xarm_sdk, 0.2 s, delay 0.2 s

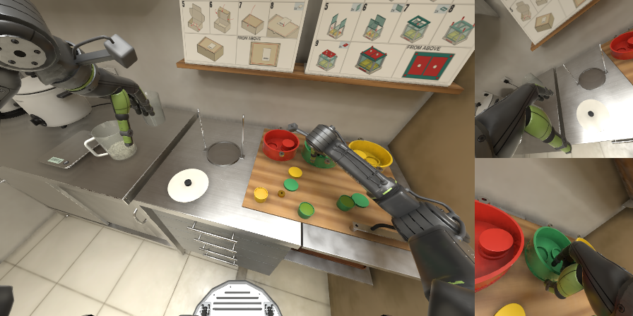R 577 -324 60, 9 -10 -99, 70 -70 14, 17, tips 15 24 124, 15 70 126, 6 42 71, -9 40 64, -21 40 57. L 433 228 317, 0 0 -100, -100 0 0, 96, tips 15 12 123, 21 -106 124, 4 -106 125, -13 -107 122, -28 -104 102. Base. Head 0 46. Camera 108 -3 542, 69 0 -72, 0 -100 0
right.set_servo_cartesian([577.4, -323.6, 60.1, 172.2, 0.0, 44.7])
right.set_gripper_position(149)
right.move_thumb(15.4, 24.2, 124.2)
right.move_index(15.2, 70.0, 125.6)
right.move_middle(6.4, 42.1, 71.0)
right.move_ring(-9.5, 40.0, 63.6)
right.move_little(-21.3, 39.7, 57.4)
left.set_servo_cartesian([432.9, 227.9, 317.2, -180.0, 0.1, -89.9])
left.set_gripper_position(850)
left.move_thumb(15.0, 12.0, 123.1)
left.move_index(21.1, -105.6, 124.2)
left.move_middle(4.0, -106.2, 125.3)
left.move_ring(-12.5, -106.9, 121.5)
left.move_little(-28.1, -104.4, 102.2)
base.move(0.0, 0.0, 0.0)
head.move(0.0, 45.8)

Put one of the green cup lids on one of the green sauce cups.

right.set_servo_cartesian([577.6, -323.6, 66.8, 172.2, 0.0, 44.7])
right.set_gripper_position(141)
right.move_thumb(15.6, 24.6, 124.2)
right.move_index(15.2, 68.7, 125.5)
right.move_middle(6.4, 43.3, 73.6)
right.move_ring(-9.5, 40.0, 65.6)
right.move_little(-21.5, 38.7, 59.5)
left.set_servo_cartesian([433.0, 227.9, 317.1, -180.0, 0.1, -89.9])
